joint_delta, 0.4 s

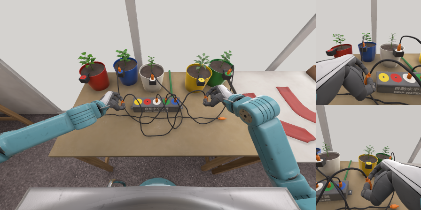R joints 9 28 -9 134 17 -77 64, 468 -206 179, 30 48 -82, 90 -43 7, 3, tips 18 34 106, 18 59 108, 7 45 63. L joints 38 55 -61 124 8 -56 112, 486 165 126, 29 -55 -79, -91 -41 -5, 3, tips 18 -34 106, 18 -58 107, 6 -45 62. Torso joints 326. Base. Head 0 54. Camera 135 0 592, 59 0 -81, 0 -100 0

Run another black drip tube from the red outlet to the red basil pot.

R472404525467504636563497t500509496i502491496m500500499 L416415538397341641664497t502487494i503513492m500500500
